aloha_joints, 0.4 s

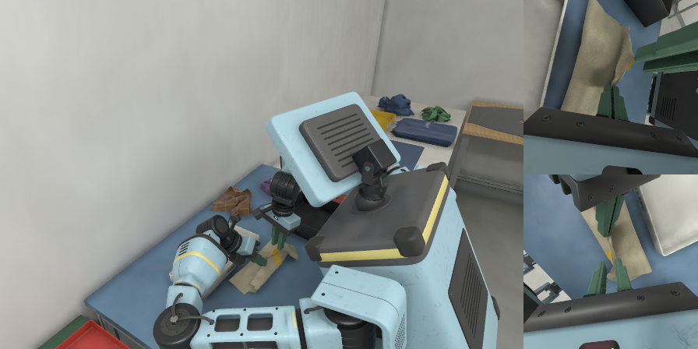R joints 148 18 -105 119 107 -69 21, 385 -15 92, 6 8 -99, 96 -27 4, 16. L joints 109 35 -81 104 120 -77 -17, 408 44 49, -45 -50 -74, -86 0 51, 2. Torso joints 363. Base. Camera -28 707 821, 47 -72 -50, -84 -54 -1
[1.900, 0.612, -1.405, 1.812, 2.091, -1.345, -0.294, 0.02, 2.583, 0.320, -1.836, 2.074, 1.866, -1.201, 0.364, 0.15, 0.363, 0.000, 0.000, 0.000]

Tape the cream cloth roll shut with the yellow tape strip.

[1.914, 0.623, -1.424, 1.817, 2.109, -1.319, -0.307, 0.00, 2.590, 0.308, -1.849, 2.056, 1.877, -1.182, 0.372, 0.15, 0.362, 0.000, 0.000, 0.000]
